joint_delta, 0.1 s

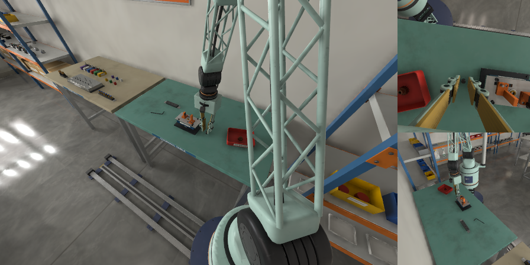R joints 7 31 129 0 20 45, 605 -76 52, 0 0 -100, 79 61 0, 27. Torso joints 78. Base. Head -21 48. Camera 54 182 686, 63 -24 -74, -35 -94 0

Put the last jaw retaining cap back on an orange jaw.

R499515505499480502500
